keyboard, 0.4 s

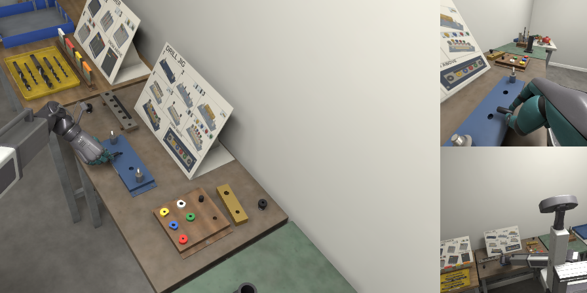R -284 1048 919, 43 84 33, 60 0 -80, 0, tips 16 36 122, 17 57 121, 7 32 71, -8 29 64, -17 31 57. Base. Camera 1093, 6 72 69, 100 -9 0

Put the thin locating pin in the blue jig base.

> d4 r1 w3 thumb 1 -4 2 index -1 5 3 middle 0 0 -1 little 0 0 -1
